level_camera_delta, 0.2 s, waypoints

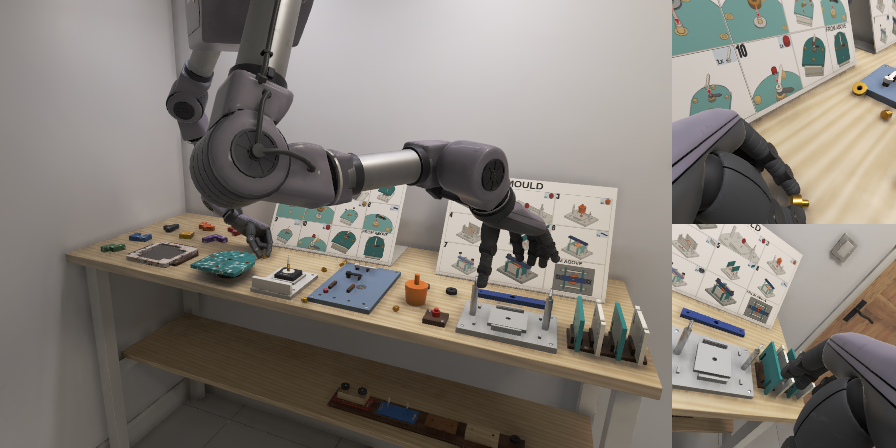R 287 290 737, 11 99 8, 80 -14 59, 96, tips 15 -12 123, 26 105 124, 5 106 125, -16 106 122, -40 102 103. L -208 499 1346, 29 77 -58, -81 -12 -57, 1, tips 16 -35 125, 21 -57 126, 5 -44 67, -11 -40 59, -27 -38 54. Base. Camera 511, 1 28 96, 100 -2 0

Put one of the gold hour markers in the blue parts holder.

R500500500t500500500r500500500l500500500 L501489498501501498499t500491497i499509497m500500497r500499497l500499498 B500500500
